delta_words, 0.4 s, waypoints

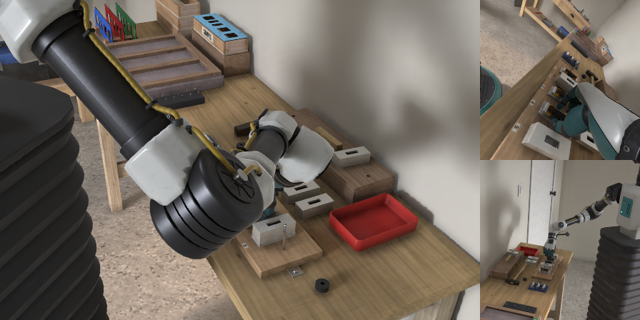R 49 660 824, -2 100 4, -45 -5 89, 11, tips 15 28 124, 15 65 125, 7 43 75, -10 40 66, -22 39 60. Base. Camera 1504, 1 55 83, 100 -1 0

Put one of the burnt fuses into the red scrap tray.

R right 1 tipaway 0 close 7t500505500i500496500m500500500r500500500l500500500
